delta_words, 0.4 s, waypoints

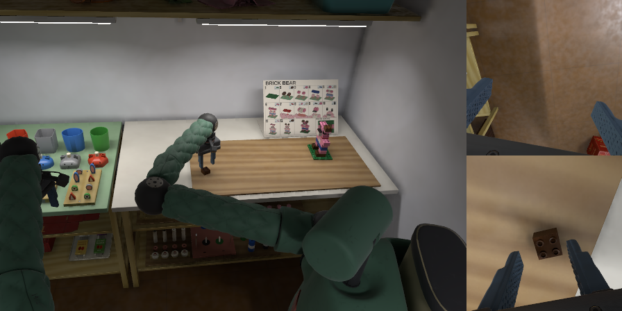R -62 1007 1338, 0 100 0, -82 0 -57, 49. L -475 745 714, 0 100 0, -18 0 -98, 110. Base. Camera 1071, 3 58 81, 100 -6 0

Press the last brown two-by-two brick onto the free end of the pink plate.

R left 3 down 10 near 1 tipaway 0 B500500500
